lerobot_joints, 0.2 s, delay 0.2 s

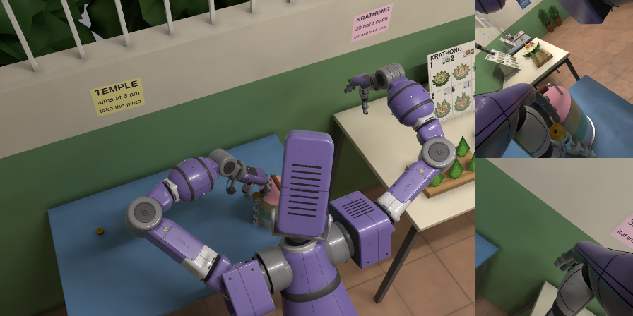R joints 13 114 34 80 108 -67 4, 544 -466 295, 0 0 -100, 100 0 0, 96, tips 15 -12 123, 21 106 124, 4 106 125, -13 107 122. L joints 152 39 -104 119 127 -50 -28, 392 -2 186, 0 1 -100, 11 99 1, 32, tips 15 -23 124, 24 -70 125, 7 -70 125, -10 -40 66. Torso joints 302. Base. Camera -403 379 1502, 57 -23 -79, -40 -92 -2
{"right_j1.pos": 13.0, "right_j2.pos": 113.8, "right_j3.pos": 34.2, "right_j4.pos": 79.8, "right_j5.pos": 108.1, "right_j6.pos": -67.0, "right_j7.pos": 3.8, "right_grip.pos": 100, "right_thumb_x.pos": 14.9, "right_thumb_y.pos": -12.1, "right_thumb_z.pos": 123.0, "right_index_x.pos": 21.1, "right_index_y.pos": 105.7, "right_index_z.pos": 124.2, "right_middle_x.pos": 4.0, "right_middle_y.pos": 106.3, "right_middle_z.pos": 125.3, "right_ring_x.pos": -12.5, "right_ring_y.pos": 106.7, "right_ring_z.pos": 121.6, "left_j1.pos": 152.3, "left_j2.pos": 39.4, "left_j3.pos": -104.0, "left_j4.pos": 118.5, "left_j5.pos": 127.1, "left_j6.pos": -50.4, "left_j7.pos": -27.9, "left_grip.pos": 33, "left_thumb_x.pos": 15.1, "left_thumb_y.pos": -22.9, "left_thumb_z.pos": 124.2, "left_index_x.pos": 24.1, "left_index_y.pos": -69.9, "left_index_z.pos": 125.3, "left_middle_x.pos": 6.7, "left_middle_y.pos": -70.1, "left_middle_z.pos": 125.1, "left_ring_x.pos": -9.9, "left_ring_y.pos": -40.0, "left_ring_z.pos": 65.8, "t1.pos": 301.7, "forward.pos": 0.0, "left.pos": 0.0, "turn_left.pos": 0.0}

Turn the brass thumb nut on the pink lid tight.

{"right_j1.pos": 12.8, "right_j2.pos": 113.9, "right_j3.pos": 34.1, "right_j4.pos": 79.7, "right_j5.pos": 108.1, "right_j6.pos": -66.8, "right_j7.pos": 3.8, "right_grip.pos": 100, "right_thumb_x.pos": 14.9, "right_thumb_y.pos": -12.0, "right_thumb_z.pos": 123.1, "right_index_x.pos": 21.1, "right_index_y.pos": 105.6, "right_index_z.pos": 124.3, "right_middle_x.pos": 3.9, "right_middle_y.pos": 106.3, "right_middle_z.pos": 125.3, "right_ring_x.pos": -12.6, "right_ring_y.pos": 106.7, "right_ring_z.pos": 121.6, "left_j1.pos": 168.2, "left_j2.pos": 38.2, "left_j3.pos": -115.8, "left_j4.pos": 132.7, "left_j5.pos": 95.4, "left_j6.pos": -39.3, "left_j7.pos": 37.5, "left_grip.pos": 34, "left_thumb_x.pos": 15.3, "left_thumb_y.pos": -23.0, "left_thumb_z.pos": 124.2, "left_index_x.pos": 24.1, "left_index_y.pos": -70.0, "left_index_z.pos": 125.3, "left_middle_x.pos": 6.7, "left_middle_y.pos": -70.2, "left_middle_z.pos": 125.0, "left_ring_x.pos": -9.9, "left_ring_y.pos": -40.2, "left_ring_z.pos": 65.4, "t1.pos": 302.1, "forward.pos": 0.0, "left.pos": -0.1, "turn_left.pos": 0.0}
